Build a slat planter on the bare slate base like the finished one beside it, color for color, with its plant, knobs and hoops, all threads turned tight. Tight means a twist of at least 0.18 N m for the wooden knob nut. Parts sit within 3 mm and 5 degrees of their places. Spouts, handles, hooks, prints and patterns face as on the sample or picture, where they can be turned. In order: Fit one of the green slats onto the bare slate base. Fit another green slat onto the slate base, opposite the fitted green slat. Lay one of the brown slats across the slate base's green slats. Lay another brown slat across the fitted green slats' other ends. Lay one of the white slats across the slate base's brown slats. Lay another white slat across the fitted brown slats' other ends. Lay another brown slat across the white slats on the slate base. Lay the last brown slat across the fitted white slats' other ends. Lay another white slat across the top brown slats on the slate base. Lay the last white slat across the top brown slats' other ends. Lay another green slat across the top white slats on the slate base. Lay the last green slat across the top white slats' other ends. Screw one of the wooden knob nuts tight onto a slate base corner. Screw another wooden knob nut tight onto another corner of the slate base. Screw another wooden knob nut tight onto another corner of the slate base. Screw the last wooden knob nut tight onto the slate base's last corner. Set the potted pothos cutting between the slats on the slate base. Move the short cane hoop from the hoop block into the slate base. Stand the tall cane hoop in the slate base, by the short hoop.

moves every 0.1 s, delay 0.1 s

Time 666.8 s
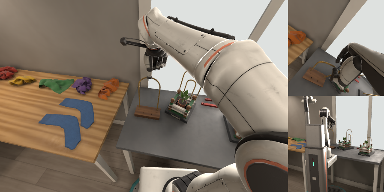C545 R504587386499600496521504598009t524545655i525589656m509562606r486557594l469556584e537529258

hold
hold
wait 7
R502500500
hold
hold
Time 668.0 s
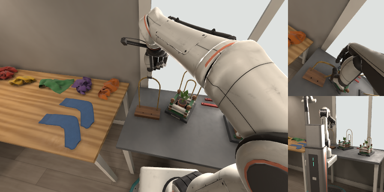C545 R504587386499600496521504598009t524545655i525589656m509562606r486557594l469556584e537529257

R501499499
hold
R501500500
R500503502500499500500
R499507503500498500500
R498512503
R499514503501499500500
R499512501
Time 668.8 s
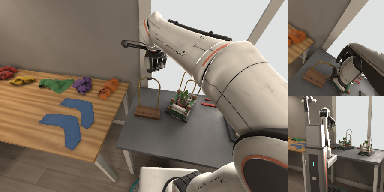C545 R504589387499600496519504598009t524545655i525589656m509562606r486557594l469556584e536529259

R500509499
R501504499
hold
hold
hold
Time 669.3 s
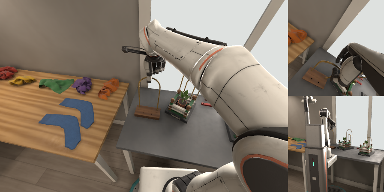C545 R503595388499600496518504598009t524545655i525589656m509562606r486557594l469556584e536529259

Rt500506500i500495500
hold
Ri500495500
Rt500503500i501495500
Ri501495500
Rt500502500i501495500
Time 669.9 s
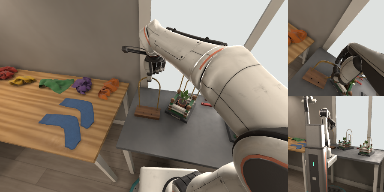C545 R503595388499600496518504598000t524551655i526583657m509561605r486557594l469556584e536529259

Rt500503500i500495500
Rt500504500i500495500
Rt500500499i500498500
Rt500501498i500498498m500500499r500500499
Rt501503498i501496497m500500496r500500496l501500497
Rt501506497i501495496m500500495l501501496
